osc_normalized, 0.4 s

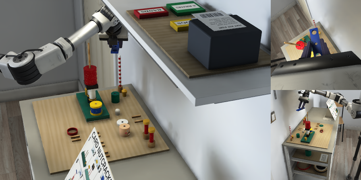R 818 -59 331, 23 58 -78, 93 -38 0, 30. Base. Camera 351 -1685 1044, 28 83 -48, 95 -32 -1

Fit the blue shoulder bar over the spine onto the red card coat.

[-0.101, 0.074, 0.065, 0.002, -0.003, 0.421, 0.51, 0.000, 0.000, 0.000]
